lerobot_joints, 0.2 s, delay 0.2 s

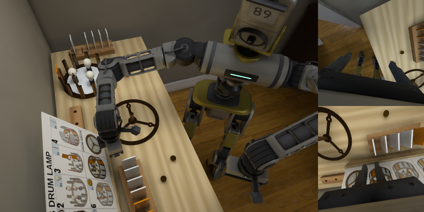R joints 60 65 -48 97 -101 106 79, 437 -379 201, 0 0 -100, 79 61 0, 22. L joints 132 8 -135 93 -43 61 -126, 441 49 247, 0 0 -100, 0 -100 0, 110. Torso joints 460. Base. Camera 729 -157 969, -57 -13 -81, -27 96 4
{"right_j1.pos": 60.2, "right_j2.pos": 64.8, "right_j3.pos": -48.0, "right_j4.pos": 97.1, "right_j5.pos": -100.5, "right_j6.pos": 105.6, "right_j7.pos": 78.9, "right_grip.pos": 20, "left_j1.pos": 132.3, "left_j2.pos": 8.2, "left_j3.pos": -134.9, "left_j4.pos": 93.0, "left_j5.pos": -42.7, "left_j6.pos": 60.8, "left_j7.pos": -125.9, "left_grip.pos": 100, "t1.pos": 459.9, "forward.pos": 0.0, "left.pos": 0.0, "turn_left.pos": 0.0}

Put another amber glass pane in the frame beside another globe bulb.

{"right_j1.pos": 72.0, "right_j2.pos": 46.8, "right_j3.pos": -60.5, "right_j4.pos": 83.2, "right_j5.pos": -104.3, "right_j6.pos": 104.1, "right_j7.pos": 84.3, "right_grip.pos": 20, "left_j1.pos": 132.3, "left_j2.pos": 8.2, "left_j3.pos": -134.9, "left_j4.pos": 93.0, "left_j5.pos": -42.7, "left_j6.pos": 60.8, "left_j7.pos": -125.8, "left_grip.pos": 100, "t1.pos": 460.5, "forward.pos": 0.0, "left.pos": 0.1, "turn_left.pos": 0.0}
